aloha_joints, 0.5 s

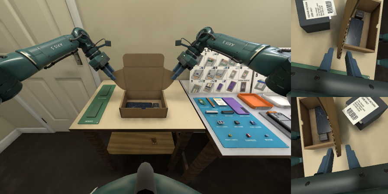R joints 103 29 -95 53 -52 85 -66, 599 -149 168, -1 53 -85, 100 2 -1, 30. L joints 100 32 -88 55 -58 87 -64, 596 169 167, 0 -53 -85, -100 0 0, 30. Torso joints 260. Base. Head 0 38. Camera 116 0 400, 79 0 -62, 0 -100 0
[1.747, 0.566, -1.529, 0.968, -1.014, 1.526, -1.116, 0.27, 1.805, 0.510, -1.657, 0.928, -0.909, 1.490, -1.147, 0.27, 0.260, 0.000, 0.000, 0.000, 0.000, 0.662]

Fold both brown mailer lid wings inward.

[1.746, 0.562, -1.529, 0.966, -1.015, 1.522, -1.117, 0.00, 1.803, 0.516, -1.658, 0.941, -0.911, 1.482, -1.144, 0.00, 0.260, 0.000, 0.000, 0.000, -0.001, 0.663]
